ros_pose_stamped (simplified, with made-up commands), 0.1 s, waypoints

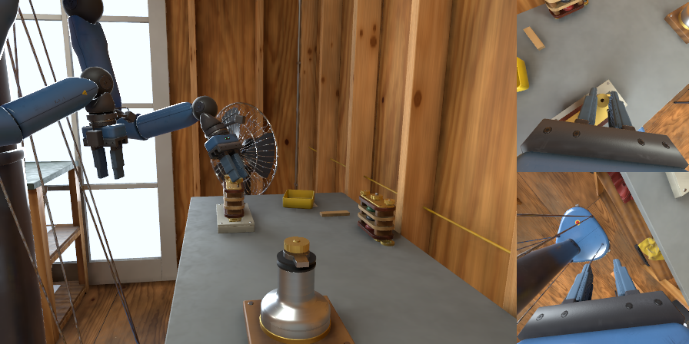R 198 -89 1033, 6 6 -100, 90 -43 3, 38. L 527 -30 1005, 40 -41 -82, -71 -70 0, 23. Base. Camera 441 -1072 1227, 13 97 -20, 99 -14 0
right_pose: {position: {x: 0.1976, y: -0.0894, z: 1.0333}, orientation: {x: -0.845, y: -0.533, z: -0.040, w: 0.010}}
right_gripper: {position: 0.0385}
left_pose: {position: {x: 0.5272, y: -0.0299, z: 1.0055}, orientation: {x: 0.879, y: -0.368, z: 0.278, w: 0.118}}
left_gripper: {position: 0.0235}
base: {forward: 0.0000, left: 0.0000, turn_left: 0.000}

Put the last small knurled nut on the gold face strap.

right_pose: {position: {x: 0.1978, y: -0.0885, z: 1.0338}, orientation: {x: -0.845, y: -0.533, z: -0.043, w: 0.014}}
left_pose: {position: {x: 0.5265, y: -0.0294, z: 0.9982}, orientation: {x: 0.880, y: -0.365, z: 0.278, w: 0.117}}
left_gripper: {position: 0.0136}
base: {forward: -0.0002, left: 0.0000, turn_left: 0.000}
